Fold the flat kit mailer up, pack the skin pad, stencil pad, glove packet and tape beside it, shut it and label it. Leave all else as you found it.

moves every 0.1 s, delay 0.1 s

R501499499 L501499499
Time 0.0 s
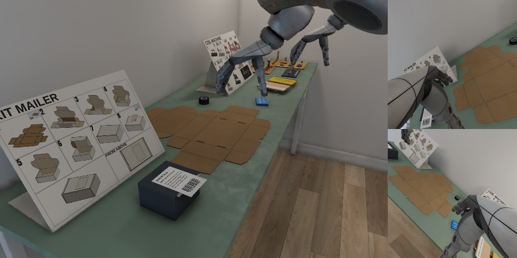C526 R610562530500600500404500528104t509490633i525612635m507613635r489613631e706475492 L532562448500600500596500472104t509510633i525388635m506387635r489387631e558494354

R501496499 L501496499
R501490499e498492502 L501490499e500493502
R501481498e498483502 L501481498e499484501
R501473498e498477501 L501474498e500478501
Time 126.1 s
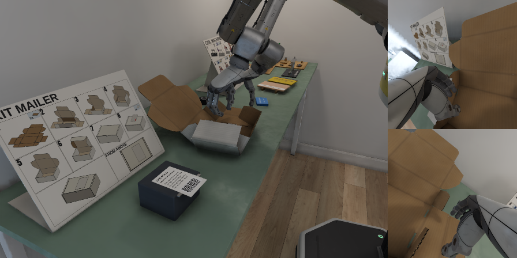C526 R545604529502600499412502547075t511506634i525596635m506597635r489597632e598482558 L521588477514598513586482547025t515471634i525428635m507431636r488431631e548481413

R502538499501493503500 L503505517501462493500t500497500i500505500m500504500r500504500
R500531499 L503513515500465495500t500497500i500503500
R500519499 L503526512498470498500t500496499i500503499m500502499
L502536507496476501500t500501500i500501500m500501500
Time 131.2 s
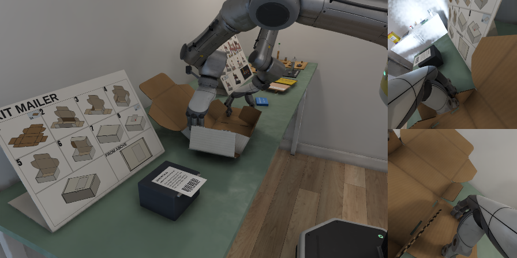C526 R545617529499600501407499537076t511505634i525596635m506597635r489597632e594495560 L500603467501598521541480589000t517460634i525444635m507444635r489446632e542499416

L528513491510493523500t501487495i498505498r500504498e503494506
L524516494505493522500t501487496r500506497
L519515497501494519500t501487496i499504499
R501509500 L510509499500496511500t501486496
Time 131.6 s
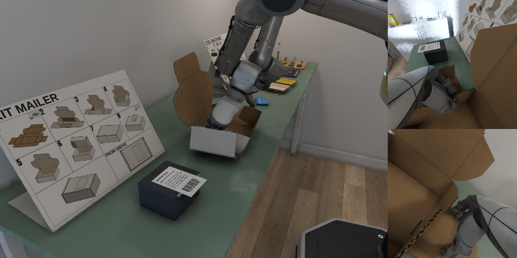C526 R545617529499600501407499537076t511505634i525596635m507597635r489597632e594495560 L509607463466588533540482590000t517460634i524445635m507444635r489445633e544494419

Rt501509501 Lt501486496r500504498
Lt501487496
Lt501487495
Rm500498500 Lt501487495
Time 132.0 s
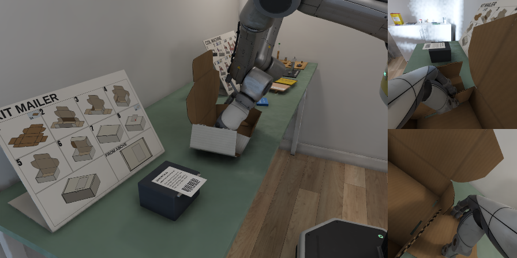C526 R545617529499600501407499537076t511505634i525596635m507597635r489597632e593495560 L512609463457584532539486591000t517460635i525445635m507444635r488446632e544495424

R501501500 L500502500499500500500t501487495
R500482500m500497500 Lt501487496
R498466502498505499500t501503500i500496500r500498500 Lt501487496
R497463504493518493500t500500499i500493500m500495500r500494500e515478509 Lt501487496
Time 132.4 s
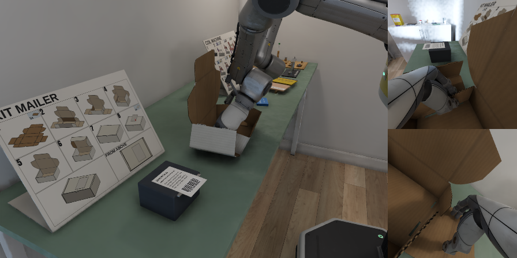C526 R545613529499600501407499538067t512513635i525596635m507595635r489597632e595493560 L511609463457585531539486591000t517460634i525445635m507444635r488446632e545495424

R496472507487529487500t500502499i500490500m500493500r500491500e514493516 Lt501486495
R494479508484535484500t501506500i500490500m500490500r500490500e511504519 Lt501486495
R493483508483535484500t501509500i500490500m500490500r500490500 Lt501487495
R493486506483536484500t502510500i500490500m500490500r500489500 Lt501487496
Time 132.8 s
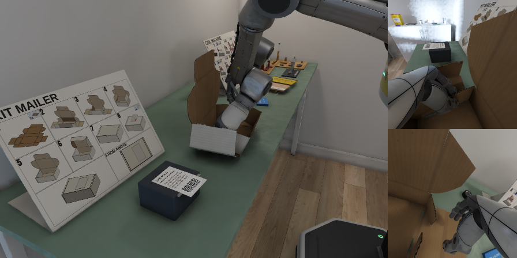C526 R543602532513597482431522569053t513516634i525584635m507586635r489586632e600487565 L512609463457585531539487591000t517459634i525444635m507444635r488446632e545495424

R494489504481536486500t502509500i500490500m500490500r500489500 Lt501487496
R496494502479535493500t501508500i500496500m500495500r500495500 Lt501487496
R498498501477535499500t500502500i500496500m500495500r500496500 Lt501487495
R499502498476535502500t500502500e519520527 Lt501487495
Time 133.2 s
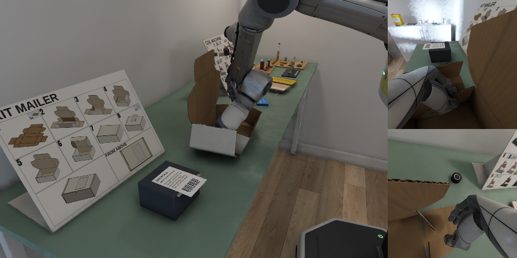C526 R541598532510586450475551582032t515527634i525574635m507575635r489575632e604494574 L512609463457585531539486591000t517459634i525444635m507444635r488447631e545495425

R499504496476535502500t500504499i500497499m500498499 Lt501487495
R499506494476535502500t500499500i501500500m500499500 L500500499t501487496
R497505490479531502500t500499500i500501500 Lt501487496
R495505482485523502500t500508498i500496499m500497499 Lt501487496
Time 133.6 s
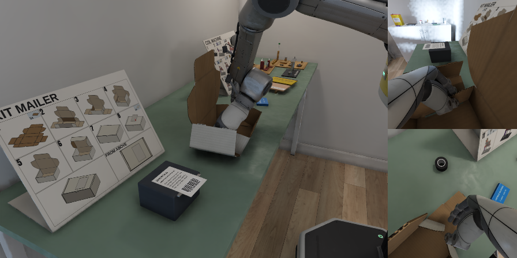C526 R539599530477565427511576564028t515528634i525572635m507572635r489573632e612501584 L512609463457585531539487591000t517459634i525444635m507444635r488447631e545495424

R491502474491513501500t501518496i499491498m500495498 Lt501486495
R489501469t500498501i500502501m500501500 Lt501486495
R488500468t499492502i500505501 Lt501487496
R489500469i500505501 Lt501487496
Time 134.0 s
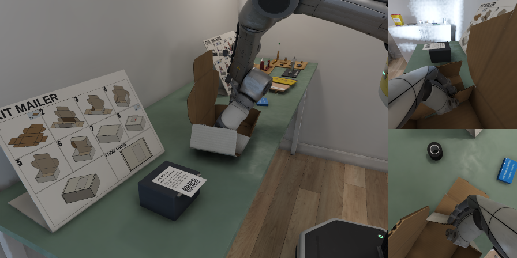C526 R534600519465556425520583553019t516535633i525569635m507570634r489573632e610506584 L512609463457585531539487591000t517459634i525444636m507444635r488447631e545495424

R494498480m500502501 Lt501487496
R503493504e503496502 Lt501487496
R510483517 Lt501487496
R512467510 Lt501487496
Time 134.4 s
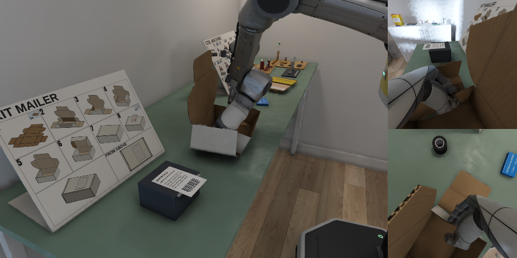C526 R533599516465557425520582553028t515529634i524572635m507573635r489573632e606505580 L512609463457585531539487591000t517459634i525444636m507444635r488447631e545495425

R517461489m500499500 Lt501487495
R527472467500500500500 Lt501487496
R531487461 Lt500487496
R520497475 Lt500487496
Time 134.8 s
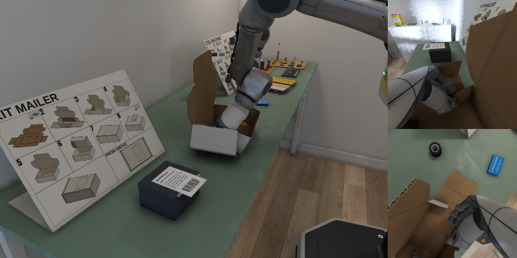C526 R542586510464556425519583553027t515529634i524572635m507572635r489573632e612494582 L512609463457585531539487591000t517459634i525444636m507444635r488447631e545495424

R507499491 Lt501487496
Lt501487495
Lt500487495
Lt500487496
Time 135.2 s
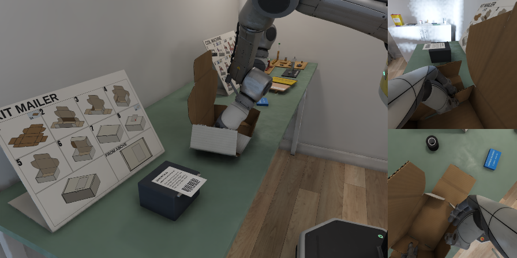C526 R545586506464556425520583553027t515529634i524572635m507572635r489573632e611491579 L512609463457585531539487591000t517459634i525444636m507444635r488447631e545495425

Lt500487496
R500505500e497504499 Lt500487496
R497518503500498500500e493515500 Lt500487495
R494527505499497500500e491524502 Lt500487495
R491526507 Lt500487496
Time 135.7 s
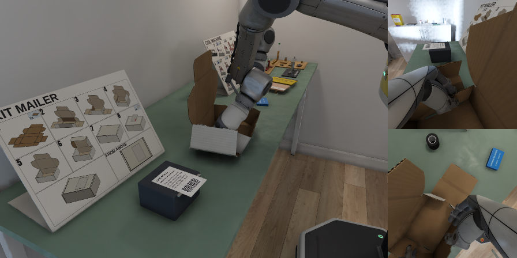C526 R544591507466556424519583553027t515529634i524572635m507572635r489573632e610493579 L512609463457585531539487591000t517459634i525444636m507444635r488447631e545495424

R489518507m500505501 Lt500487496
R486514507m500511503 Lt500487496
R482509506m499514504r500508502 Lt500487495
R481505505m499514504r499510502 Lt500487495
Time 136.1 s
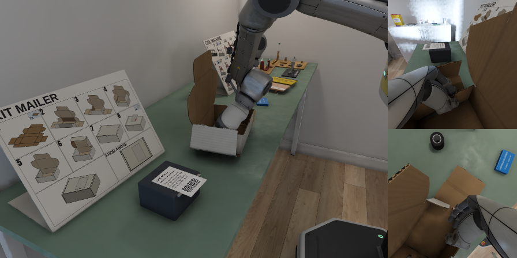C526 R538596510467556424519583553024t515529634i524572635m507565633r489566630e607500580 L512609463457585531539487591000t517459634i525444636m507444635r488446632e544495425

R483501504m499513503r499510502 Lt500487496
R491501503r500511502 Lt500487496
R497501501m500502500r500511502 Lt500487496
Rm501496499 Lt500487495
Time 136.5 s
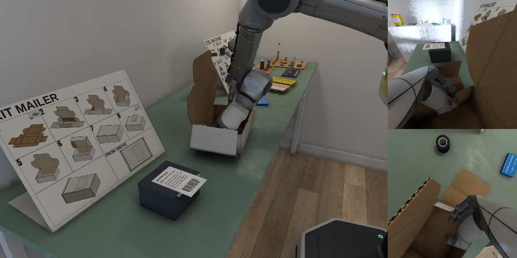C526 R532596512467556424519583553031t515529634i524572635m506579637r489571631e606504579 L512609463457585531539487591000t517459634i525444636m507444635r488447632e545495425

R501500499500500501500m501494499 Lt500487495
Rr500508501 Lt500487496
R501503498 Lt500487496
R500508497r500507501 Lt500487496
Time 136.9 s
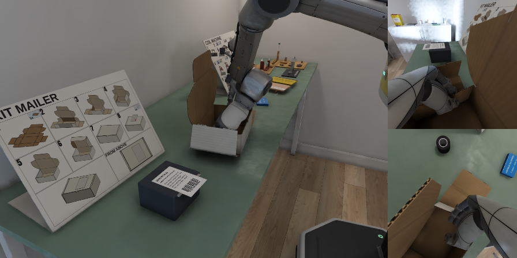C526 R532596512467556424519583553028t515529634i524572635m507573636r489573631e606504579 L512609463457585531539487591000t517459634i525444636m507444635r488447632e545495425

R499511495499500501500m500499500 Lt500487495
R498513493497500502500i501502501 Lt500487495
R498513492i501504501 Lt500487495
R499512495i502507502m500504501r499514503 Lt500487496
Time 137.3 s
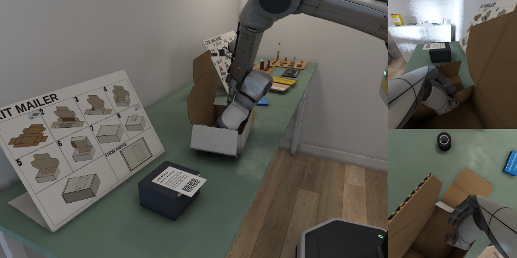C526 R531597510467554423518584551022t515529634i524565634m506568634r490566629e605506579 L512609463456584531539487591000t517459634i525444636m507444635r488446632e544495425

R499511497498500501500i502510502r498517504 Lt500487496
Ri503512502m501507501r498519504 Lt500487496
Ri503514502r497521504 Lt500487495
Ri503515503m501506501r497522504 Lt500488496i499504498
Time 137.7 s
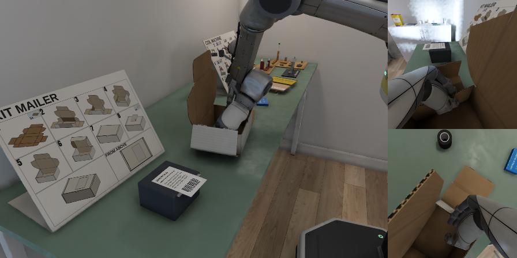C526 R531598510467554423519584551023t515529634i524564634m506571635r489565630e604507579 L512609463456584531539487591000t517459634i525444636m507444635r488446632e544495425

R501511499i504517503m501505501r497523504 Lt500495498i500502499m500501499r500501499
Ri504519503r497524504 Lt500501500i500500501m500499500r500499500
Ri504520503r496525503 Li500499500
Ri504521503m501503501r496526503 Li500499499m500499500r500499500
Ri505522503r496526502 Lt500501500i500499499m500499500r500499500
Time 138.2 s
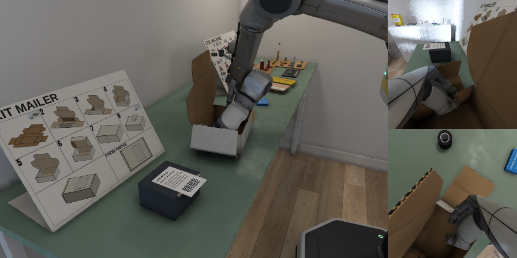C526 R531597510467554423519584551025t515529634i524566634m507574635r489568631e604507578 L512609463456584531539487591002t517461634i525443637m507443635r488445632e544495425

Ri505522502m501502501r496526502 Lt500502500i500495500m500498500r500498500
Ri505523502r496526502 Lt499506500i500493499m500493500r500494500
Ri505524502m500501501r496526502 Lt499506500i499492499m500489500r500488499
Ri505524502m500500501r496526501 Lt499503500i500495500m499489500r500488499
